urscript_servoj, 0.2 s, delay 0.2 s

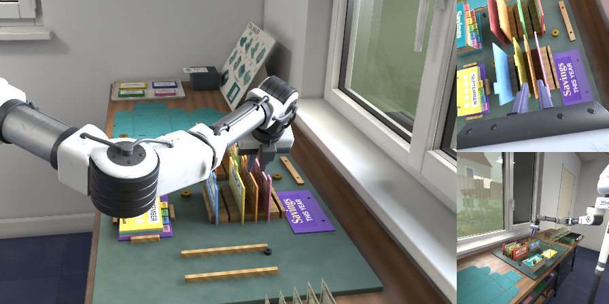R joints 43 74 -83 89 96 -76 -46, 795 131 148, -1 51 -86, 100 0 -2, 18. Torso joints 670. Base. Camera 540 -859 627, 17 90 -40, 98 -18 2
servoj([0.7450, 1.2945, -1.4431, 1.5613, 1.6797, -1.3270, -0.8078])
rq_move(212)
set_torso([0.670])
set_base([0.000, 0.000, 0.0000])

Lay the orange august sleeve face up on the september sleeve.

servoj([0.7528, 1.2681, -1.4637, 1.5674, 1.6420, -1.3015, -0.8080])
